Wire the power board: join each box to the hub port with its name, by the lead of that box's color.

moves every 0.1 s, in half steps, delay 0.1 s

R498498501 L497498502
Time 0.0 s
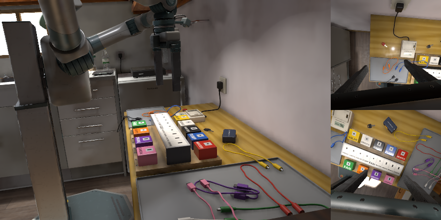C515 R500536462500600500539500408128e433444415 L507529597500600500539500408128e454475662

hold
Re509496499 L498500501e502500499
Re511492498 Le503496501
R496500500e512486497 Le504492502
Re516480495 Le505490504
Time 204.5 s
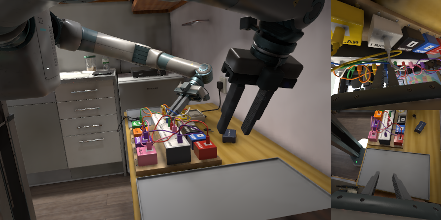C515 R533547381476590536596518521046e478473311 L498574494437556447564499423011e469513570

hold
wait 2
L498514501
L498508501
L498502501
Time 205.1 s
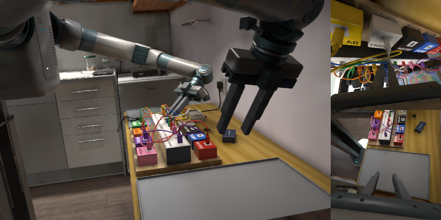C515 R533547381476590536596518521046e478473312 L498574494437556447564498423011e469514570

L498496501
hold
hold
hold
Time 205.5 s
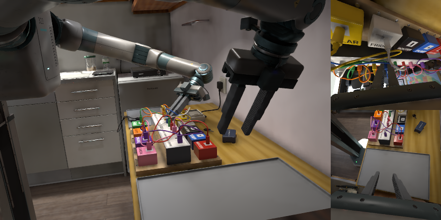C515 R533547381476590536596518521046e478473311 L498574494437557447564499423011e469513571

L498496501500500500514
hold
hold
hold
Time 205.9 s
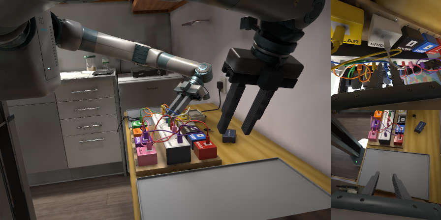C515 R533547381476590536596518521046e478473311 L498574494437558447564499423025e469513571

hold
hold
L510478513
L523456523
L533426532504498500500
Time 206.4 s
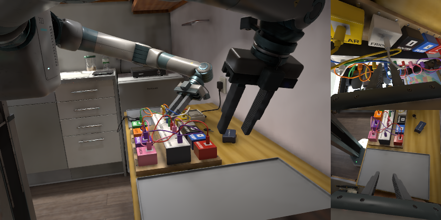C515 R533547381476590536596518521046e478473311 L499572495437557447564499423025e469513571

L534408533512496500500e516434504
L522392529527490502500
L507390531540486504500
L488416547552480506500
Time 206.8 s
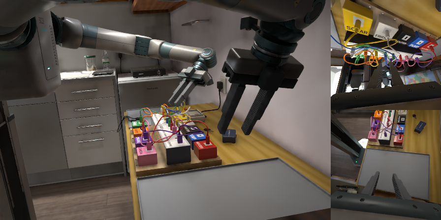C515 R533547381476590536596518521046e478473311 L504558500439561450566506425025e471503572

L476452568560476506500
L467486589563474504500
L464506599565472503500
Re505502504 L462514604564470501500e466446541
